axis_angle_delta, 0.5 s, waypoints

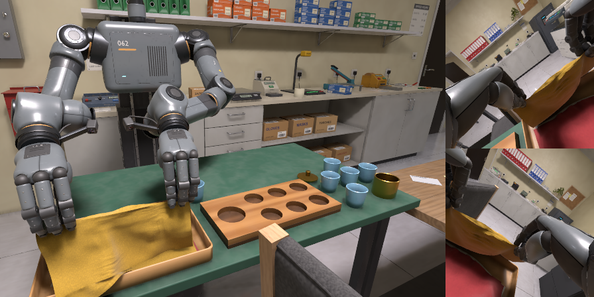R 747 -238 133, 34 8 -94, 94 4 35, 0, tips 17 41 122, 24 56 123, 6 57 124, -13 53 121. L 746 -61 133, 34 -7 -94, -94 6 -35, 0, tips 16 -40 125, 24 -53 126, 6 -53 125, -13 -48 121. Base. Camera 1167 -159 381, -86 39 -34, 42 91 1

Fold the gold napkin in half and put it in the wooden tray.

right position: -0.4 0.0 0.6; thumb: 0.1 0.4 -0.1; index: 0.0 -0.3 -0.1; middle: 0.0 -0.1 0.0; ring: 0.0 0.0 0.0
left position: -0.2 0.0 0.2; gripper: 0.0; thumb: 0.2 -1.5 -0.5; index: -0.1 1.1 -0.4; middle: 0.0 0.4 -0.2; ring: -0.1 0.0 0.0
base: 0.0 0.0 0.0
